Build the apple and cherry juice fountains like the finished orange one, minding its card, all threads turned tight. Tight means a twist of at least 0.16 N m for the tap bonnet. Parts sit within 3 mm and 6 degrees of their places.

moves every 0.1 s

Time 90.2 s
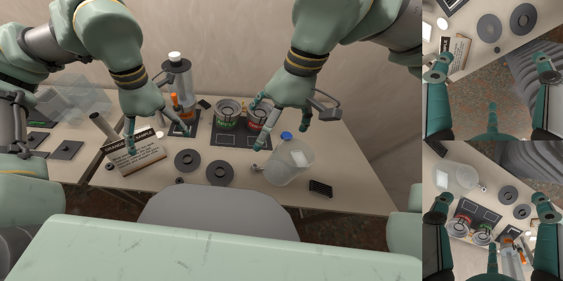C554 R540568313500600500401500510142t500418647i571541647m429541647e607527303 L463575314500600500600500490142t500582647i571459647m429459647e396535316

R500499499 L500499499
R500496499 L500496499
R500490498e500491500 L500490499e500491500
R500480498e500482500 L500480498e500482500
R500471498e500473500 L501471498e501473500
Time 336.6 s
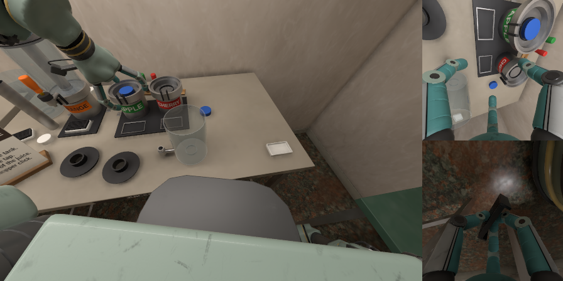C554 R610750258500600499420501560004t500486646i506505644m495506645e606626237 L433567348503593537433474569100t500558647i550471647m450471647e373527290

R500474500e500475500 Le497487501
R500474500e500475500 Le497487501
R500474500e500475500 Le498487501
R500474499e499475501 Le498487501
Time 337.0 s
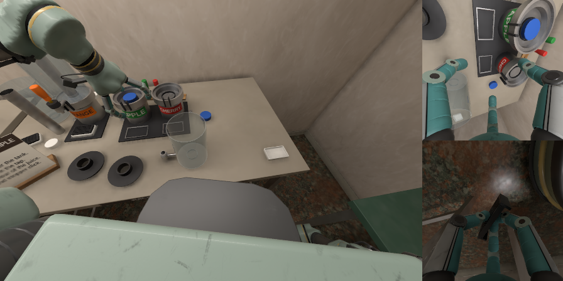C554 R610750258500600499420501560004t500486646i506505644m495506645e607626237 L433575348503593537433474569100t500558647i550471647m450471647e372531290

R500475499e497476502 Le498486501
R500476499e496476502 Le498486501
R499477500e495478503 Le498486501
R500478500e494479503 Le499486501
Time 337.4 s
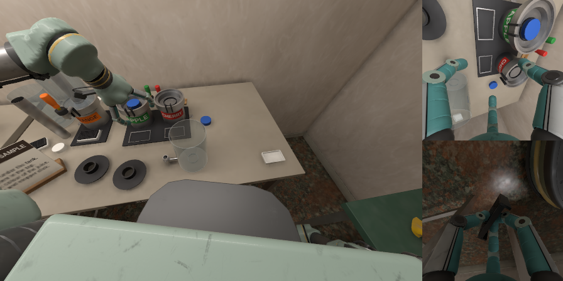C554 R610751258500600499420501560004t500486646i506505644m495506645e606626237 L433584348503593537433474569100t500558647i550471647m450471647e371535290

R500479500e494480503 L501498499e499486501
R500480499e496481502 Le499488502
R500481499e498482501 Le500490501
R500483500e499484501 Le499491501
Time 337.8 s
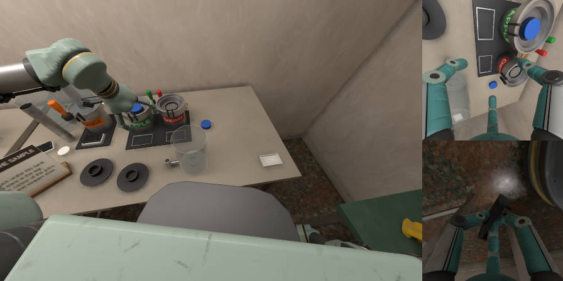C554 R610752258500600499420501560004t500486646i506505644m495506645e604627238 L433591348503593537433474569100t500558647i550471647m450471647e371537291

R500484500i486489489e500485501 L500498498e500492501
R500486499e500487501 Le500492501
R500487499e500488501 Le500493501
R500488500e500489500 L500498499
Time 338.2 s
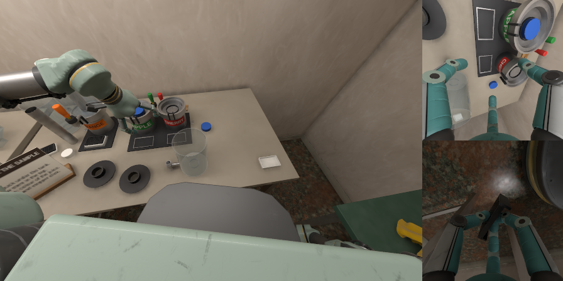C554 R610752258500600499420501560004t500486646i506505644m495506645e604627238 L433595348503593537433474570100t500558647i550471647m450471647e371539291

R500490500e500491500
R500491500e500493500
R500493499e500494501 L500498499
hold
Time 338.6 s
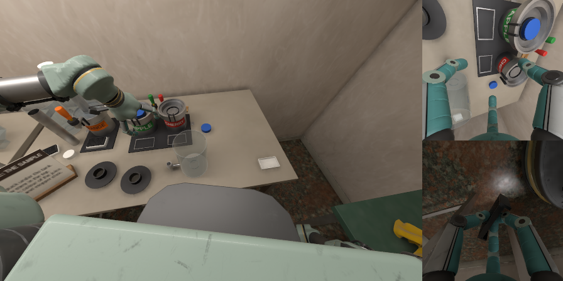C554 R610752258500600499420501560004t500486646i506505644m495506645e604627238 L433598348503593537433474569100t500558647i550471647m450471647e371540291

R500496499
hold
hold
hold
R499498498500499501500
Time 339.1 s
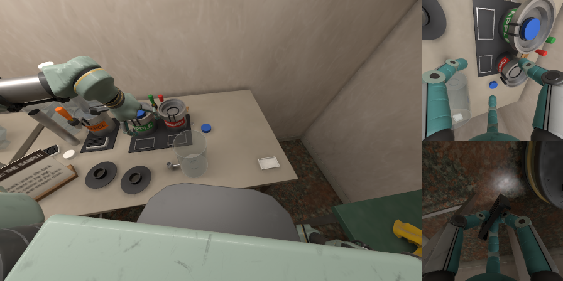C554 R610752258500600499420501560004t500486646i506505644m495506645e604626237 L433598348503593537433474569100t500558647i550471647m450471647e371540291

R493494491499495503500
R486489483498491506500
R480481477496486509500
R476474476495482511500
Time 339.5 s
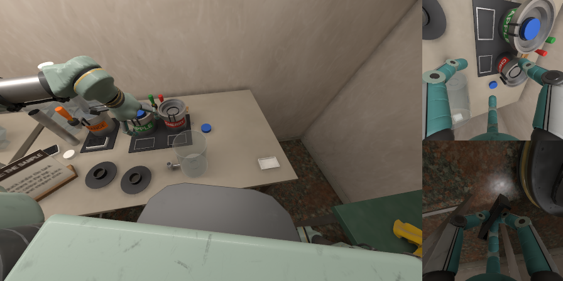C554 R606749254495600497415497553004t500486646i506505644m495506645e609623234 L433598348503593537433474569100t500558647i550471647m450471647e371540291

R477466482496480512500
R478459488497479513500
R482452498499478512500
R484448507500478512500
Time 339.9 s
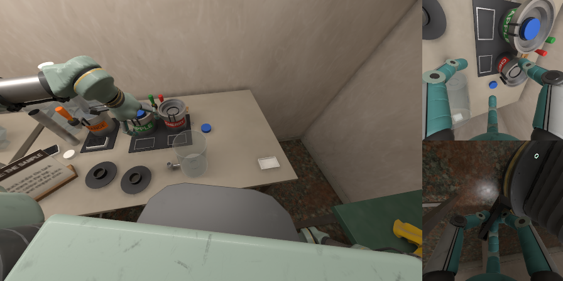C554 R598737249483598490406487531004t500486646i506505644m495506644e620613233 L433598348503593537433474569100t500558647i550471647m450471647e371540291

R487444515501477511500
R489441520502477511500
R491438525503477510500e528459517
R493436528504477509500
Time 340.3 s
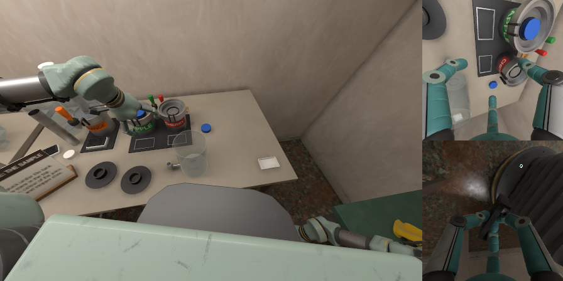C554 R594717255474596486403474504004t500486646i506505644m495506645e631600236 L433598348503593537433474569100t500558647i550471647m450471647e370540291

R494435529504477508500
R495435529505477507500
R495435528505477507500
R496435527506477506500
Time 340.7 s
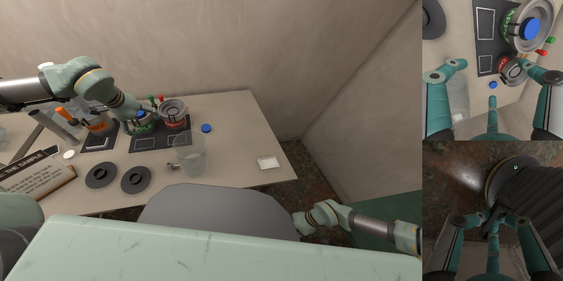C554 R592696265470594484408467477004t500486646i506505644m495506644e638586240 L433598348503593537433474570100t500558647i550471647m450471647e370540291

R496436526507477506500
R496437525507477505500
R497438523507477505500
R496439521507477504500
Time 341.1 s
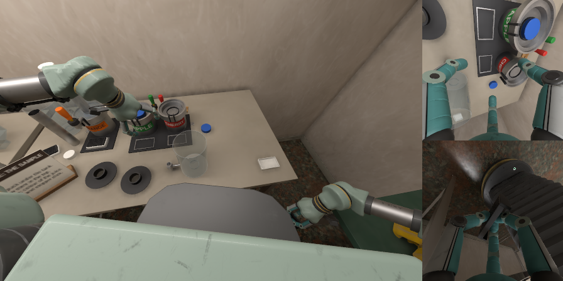C554 R591674274469594483421465450004t500486646i506505644m495506644e642575241 L433598348503593537433474569100t500558647i550471647m450471647e370540291

R496442519508477504500
R495444518509477503500
R496448516509477503500
R495450515509477503500
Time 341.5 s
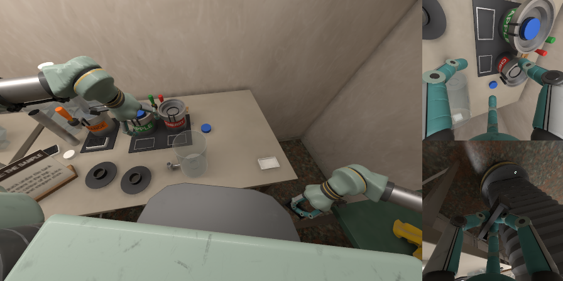C554 R589655281470594484439468428004t500486646i506505644m495506644e645567240 L433598348503593537433474569100t500558647i550471647m450471647e370540291

R495454515510478503500
R493457515511478503500
R493461516511478503500
R492465517511478504500
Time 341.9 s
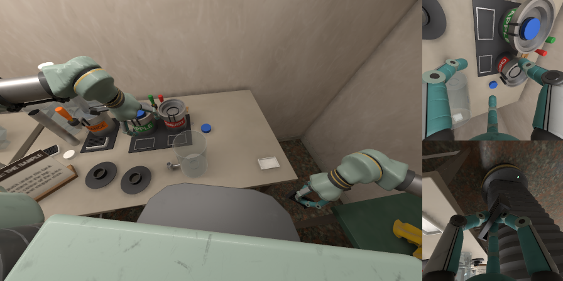C554 R588640286471595488461477411004t500486646i506505644m495506644e645562240 L433598348503593537433474569100t500558647i550471647m450471647e370540291

R491469519512479504500
R489473520513479504500
R488476522514480503500
R486480523514480503500i487488489
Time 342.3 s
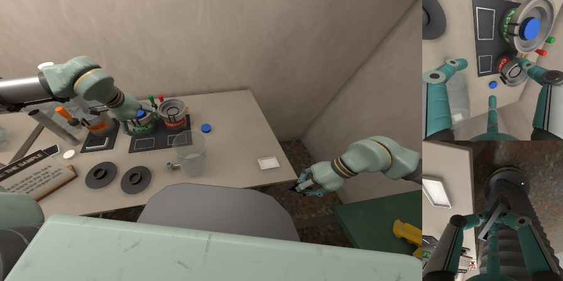C554 R584631293469595494486489402004t500486646i506505644m495506644e645561243 L433598348503593537433474569100t500558647i550471647m450471647e370540291

R485483525514480504500
R483486527515480504500e497502518
R482489530516481504500
R480491531516482504500
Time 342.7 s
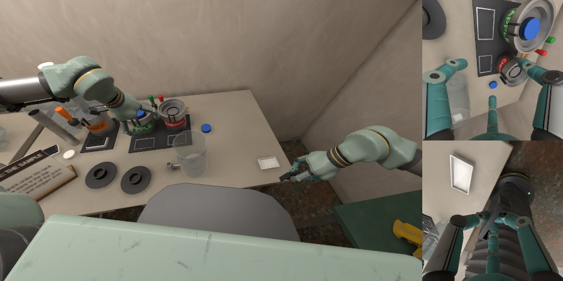C554 R579626303465594503509507401003t500486646i506505644m495506644e644562248 L433598348503593537433474569100t500558647i550471647m450471647e370540291

R478494532516482504500
R475496534516482504500
R473499534517482503500
R471501535517482503500
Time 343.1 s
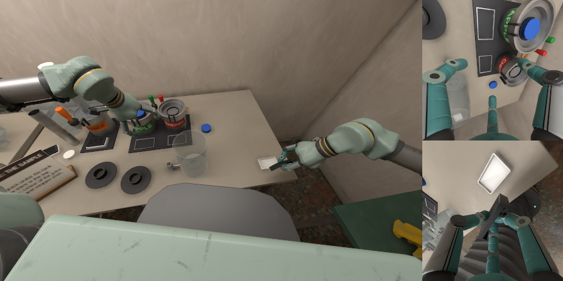C554 R571625315459591512530525408003t500486646i506505644m495506644e642566256 L433598348503593537433474569100t500558647i550471647m450471647e370540291

R469504535518483503500
R467505535518483503500
R465507534518483502500
R463509534518483502500
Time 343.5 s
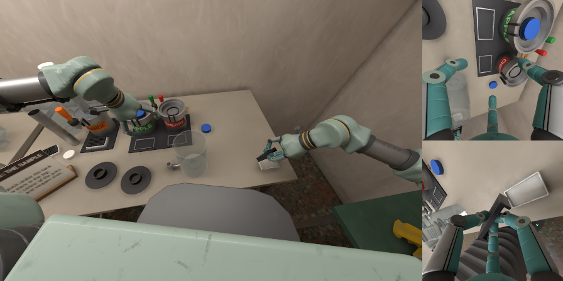C554 R560627328453586521546544423003t500486646i506505644m495506644e637572266 L433598348503593537433474569100t500558647i550471647m450471647e370540290

R460511532518483502500
R458513530518483502500
R459514526519483502500
R461516523518484502500
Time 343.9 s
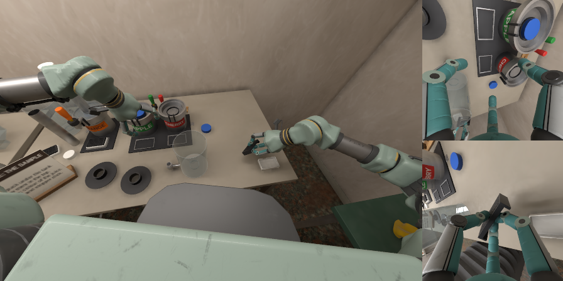C554 R545631339446579528559559445003t500486646i506505644m495506644e629580275 L433598348503593537433474569100t500558647i550471647m450471647e370540290

R469520517514488501500
R476525511509493501500
R487525506
R494522502502499500500
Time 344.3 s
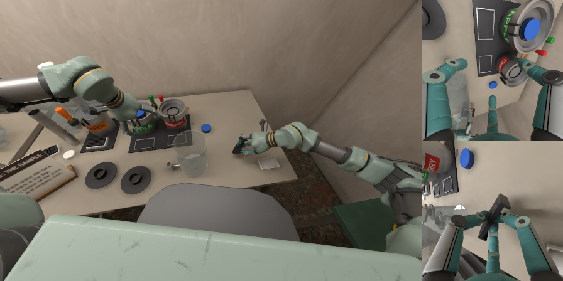C554 R536639344442575531563566460004t500486646i506505644m495506644e623587279 L433598348503593537433474569100t500558647i550471647m450471647e371540290

R499517500
R500513499
R501509499
R501505499
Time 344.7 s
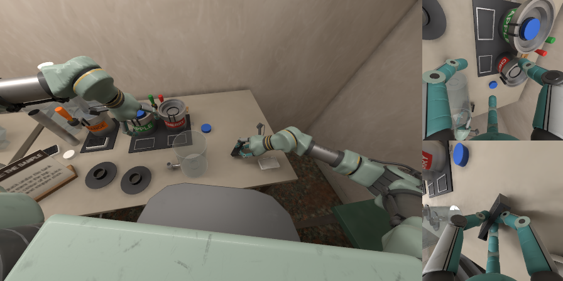C554 R536645344442575532564566461004t500486646i506505644m495506644e622590279 L433598348503593537433474569100t500558647i550471647m450471647e370540290

hold
hold
R500499499
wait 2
R500501499
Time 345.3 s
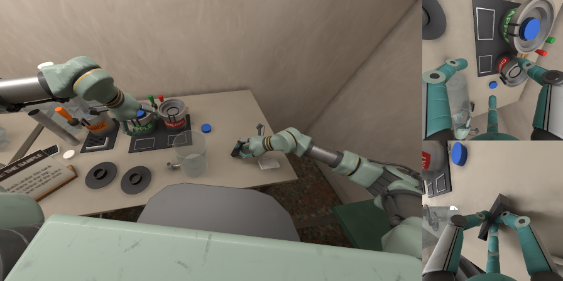C554 R536646344442575532564566461004t500486646i506505644m495506644e622591279 L433598348503593537433474569100t500558647i550471647m450471647e371540290

R500503499
R500504498
R500504499
hold
